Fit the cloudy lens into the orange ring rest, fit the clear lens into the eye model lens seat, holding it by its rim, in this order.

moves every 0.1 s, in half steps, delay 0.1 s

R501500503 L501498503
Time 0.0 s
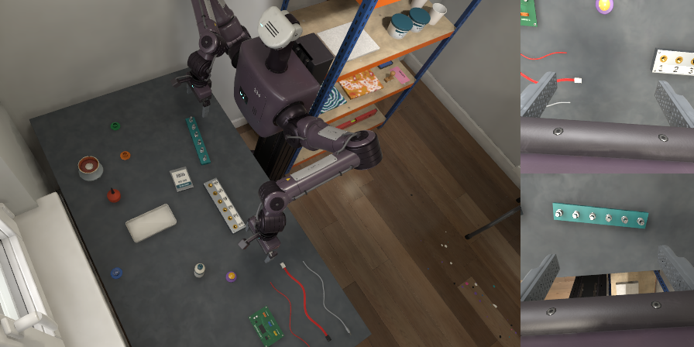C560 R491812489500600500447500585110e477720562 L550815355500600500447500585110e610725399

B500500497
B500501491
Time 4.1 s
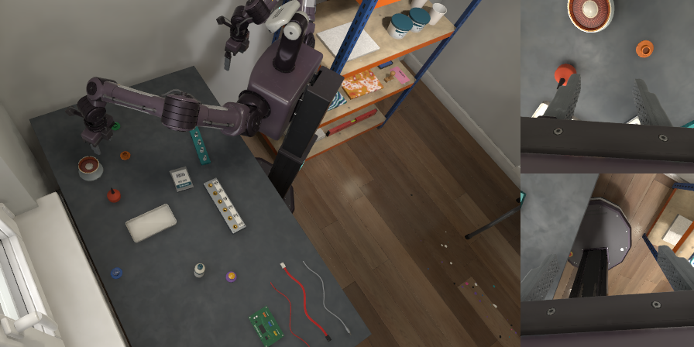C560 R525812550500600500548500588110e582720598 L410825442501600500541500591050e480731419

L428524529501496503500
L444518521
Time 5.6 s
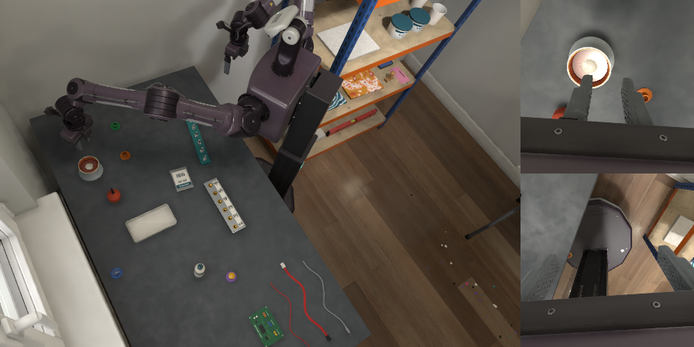C560 R525819549500600500548500588110e581726598 L392839448500600500538500592032e467747435

R504540500e498542499 L504540500e498546505
R504532500e502542501 L504532500e499542506
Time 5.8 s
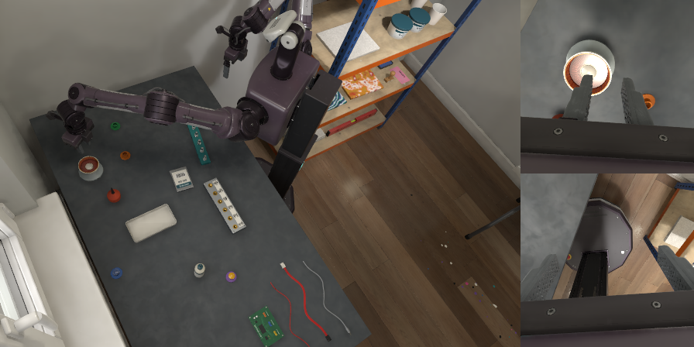C560 R525825550500600500548500588110e581731598 L392844449500600500538500592032e467752435

R504520500e503534499 L504518500e498532508
R502506501
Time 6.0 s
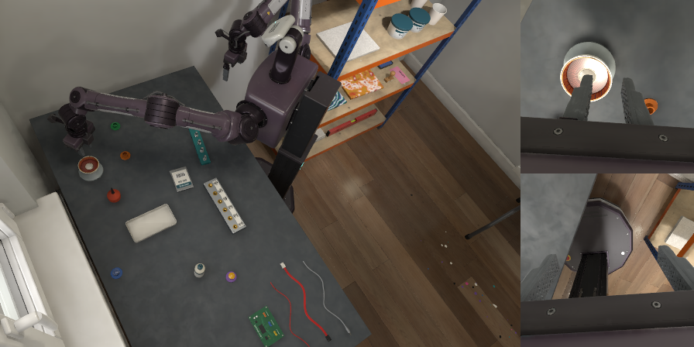C560 R525828549500600500548500588110e581736598 L392848448500600500538500592032e467756435

hold
L502498501
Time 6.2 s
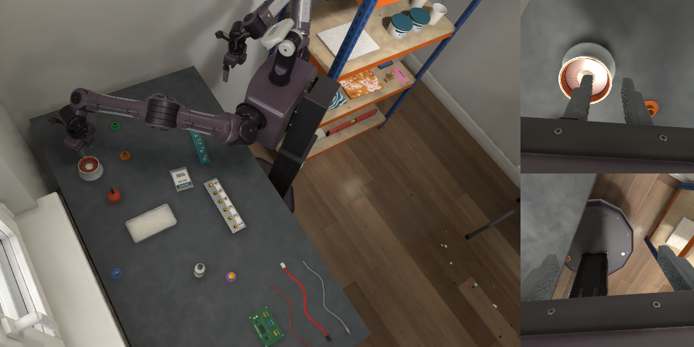C560 R525829549500600500548500588110e582738598 L392849448500600500538500592032e468758435

hold
hold
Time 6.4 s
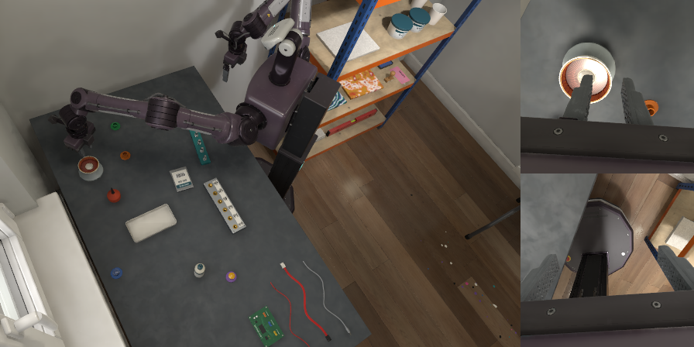C560 R525829549500600500548500588110e582738598 L392849448500600500538500592032e468758435

L506506487
L510512474
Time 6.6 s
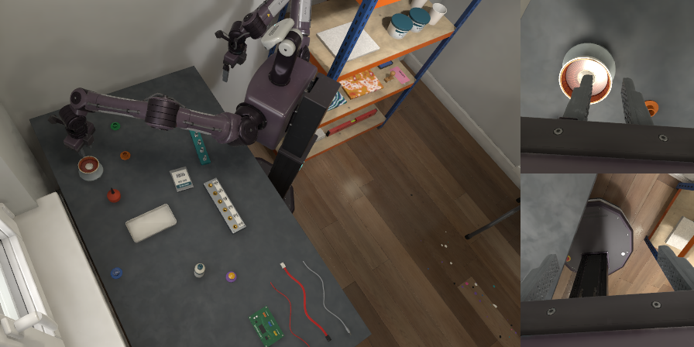C560 R525829549500600500548500588110e582738598 L392849448500600500538500592032e468758435

L511518461
L512524459
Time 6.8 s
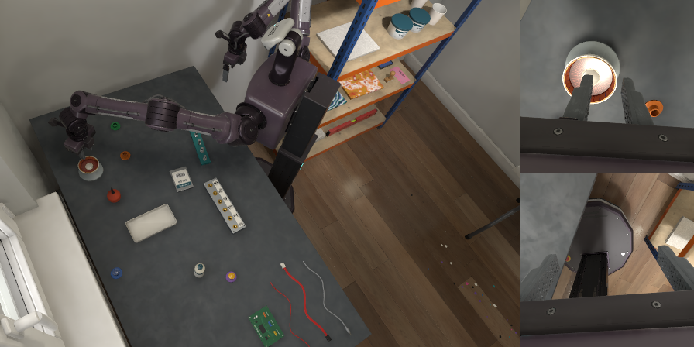C560 R525829550500600500548500588110e582738598 L392851446500600500538500592032e468758433

L509532471
L506536487
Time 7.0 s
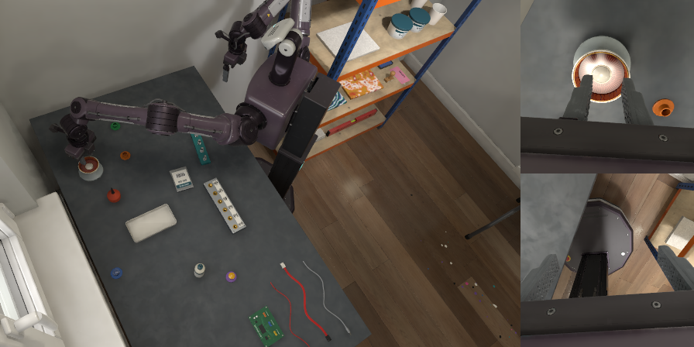C560 R525829549500600500548500588110e582738598 L393854441500600500538500592032e468759430

L503534497
L504530502
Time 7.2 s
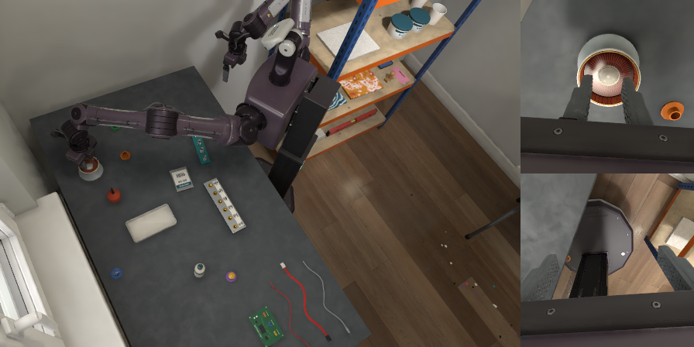C560 R525829549500600500548500588110e582738598 L394858439500600500538500592032e468761429

L504524502
L502518501
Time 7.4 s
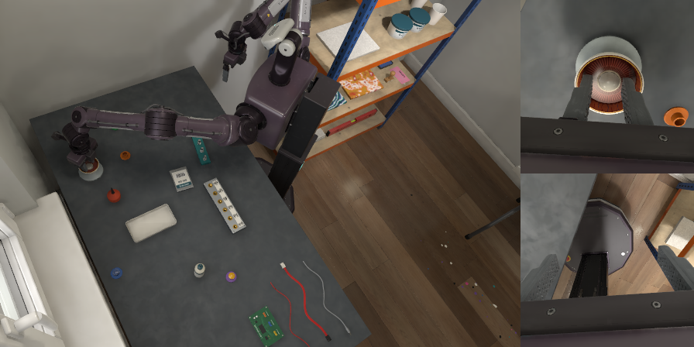C560 R525829550500600500548500588110e582738598 L394861439500600500538500592032e467763428

L502512501
L503516499
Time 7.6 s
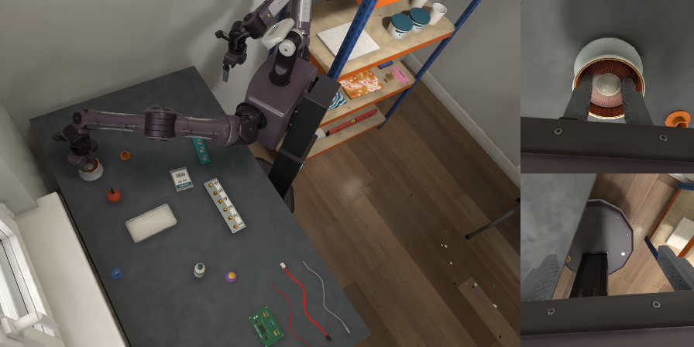C560 R525829550500600500548500588110e582738598 L394863439500600500538500592032e466764428

hold
L503518499
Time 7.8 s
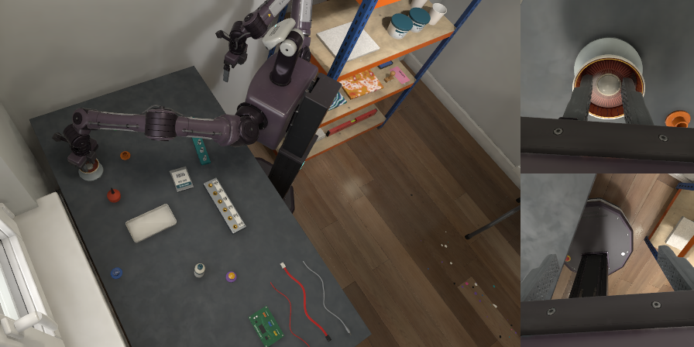C560 R525829550500600500548500588110e581738598 L394863439499600500538500592032e466764429

hold
hold
L503514499
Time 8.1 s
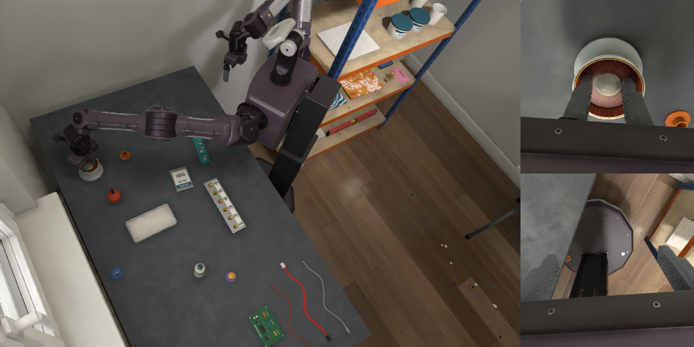C560 R525829550500600500548500588110e581738598 L394863439500600500538500592032e466764429

hold
L503512499
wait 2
L503512499500500500496
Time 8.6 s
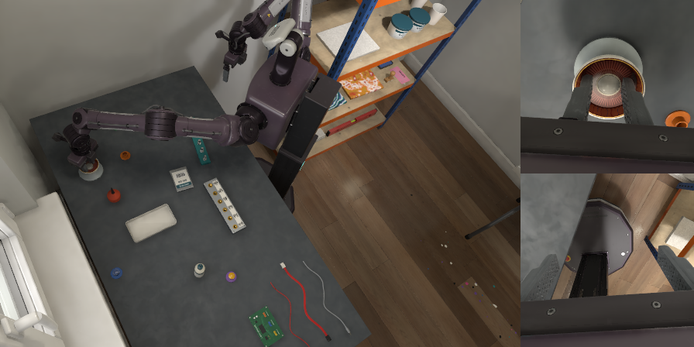C560 R525829550500600500548500588110e581738598 L394863439500600500538500592032e466764429

hold
hold
L503512499498500499496
